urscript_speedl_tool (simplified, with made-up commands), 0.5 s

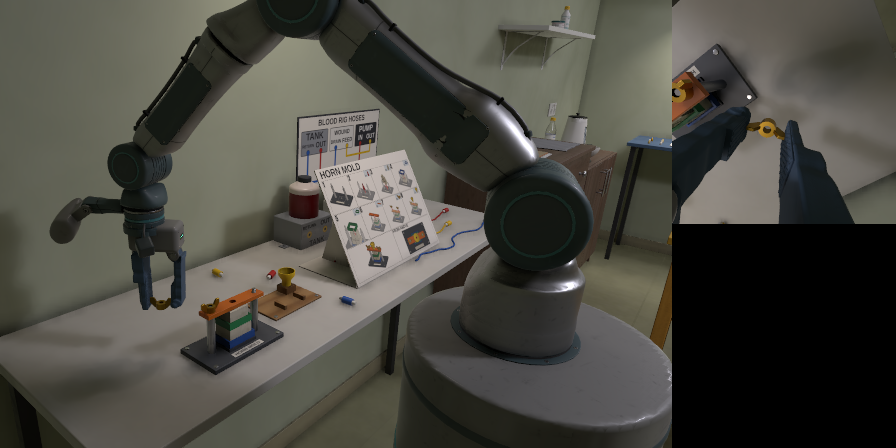R -310 438 806, -1 100 0, -100 -1 -3, 37. Base. Camera 542, 2 33 94, 100 -5 0

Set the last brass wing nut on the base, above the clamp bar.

speedl(in_tool([-0.038, -0.152, -0.057, -0.01, 0.00, -1.24]), a=5)
rq_move(176)
set_base([0.000, 0.000, 0.000])
